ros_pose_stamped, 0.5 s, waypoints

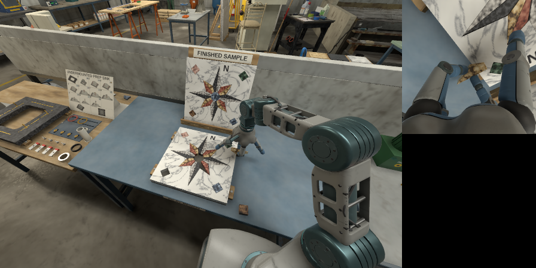R 514 145 82, 2 0 -100, 99 17 2, 13, tips 0 -16 157, 109 0 150, 0 17 157, -109 0 150. Base. Camera 16 187 693, 65 21 -73, 30 -95 0
pose: {position: {x: 0.5138, y: 0.1453, z: 0.0819}, orientation: {x: 0.645, y: 0.764, z: 0.005, w: 0.009}}
gripper: {position: 0.0131}
thumb: {thumb_x: 0.0000, thumb_y: -0.0155, thumb_z: 0.1570}
index: {index_x: 0.1091, index_y: 0.0000, index_z: 0.1502}
middle: {middle_x: 0.0000, middle_y: 0.0165, middle_z: 0.1573}
ring: {ring_x: -0.1089, ring_y: 0.0000, ring_z: 0.1503}
base: {forward: 0.0000, left: 0.0000, turn_left: 0.000}

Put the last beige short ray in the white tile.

pose: {position: {x: 0.4210, y: 0.2545, z: 0.0793}, orientation: {x: 0.831, y: 0.556, z: 0.002, w: 0.001}}
gripper: {position: 0.0000}
thumb: {thumb_x: 0.0000, thumb_y: -0.0067, thumb_z: 0.1526}
index: {index_x: 0.1093, index_y: 0.0000, index_z: 0.1497}
middle: {middle_x: 0.0000, middle_y: 0.0012, middle_z: 0.1493}
ring: {ring_x: -0.1088, ring_y: 0.0000, ring_z: 0.1504}
base: {forward: 0.0002, left: 0.0000, turn_left: 0.000}
